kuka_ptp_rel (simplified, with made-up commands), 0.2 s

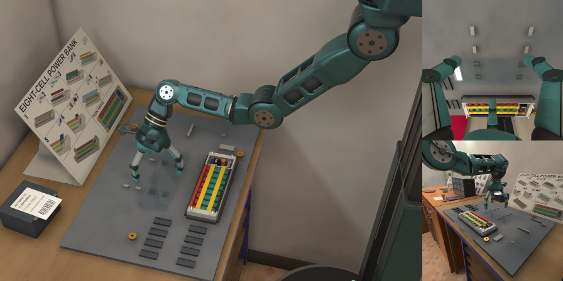R joints 9 33 63 36 -77 116, 595 -15 78, 0 0 -100, -60 -80 0, 124, tips 0 -70 152, 61 35 152, -60 35 152. Torso joints 833. Base. Camera 271 1108 1267, 11 -72 -68, -99 -14 0

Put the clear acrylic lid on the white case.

PTP_REL {A1 -0.08, A2 0.37, A3 -1.33, A4 -0.03, A5 0.52, A6 -0.43}
GRIP(124.0)
